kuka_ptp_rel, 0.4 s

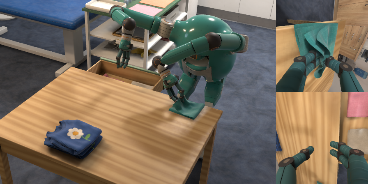R joints 131 99 -78 117 92 -81 -131, 545 -316 901, 41 0 -91, -91 0 -41, 40, tips 0 -29 146, 12 28 147, -12 27 147. L joints 150 21 -119 73 -81 99 151, 592 73 819, 25 70 -67, 6 67 74, 0, tips 0 6 146, 12 -5 148, -12 -5 147. Torso joints 270. Base. Camera 2224 606 1978, -75 -36 -55, -45 89 2

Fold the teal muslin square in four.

R: GRIP(40.0)
L: PTP_REL {A1 -1.65, A2 -5.13, A3 -1.83, A4 -4.26, A5 -1.13, A6 2.92, A7 -1.00}
